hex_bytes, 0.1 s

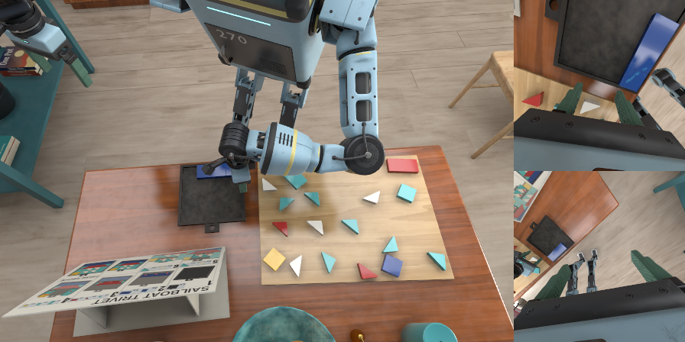R -450 511 516, 0 100 0, -91 0 41, 110. L -68 837 398, 1 100 -1, -19 1 98, 59. Camera 918, -2 89 45, 100 2 0

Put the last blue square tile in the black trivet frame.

80080080080080080000072472F804803806762765
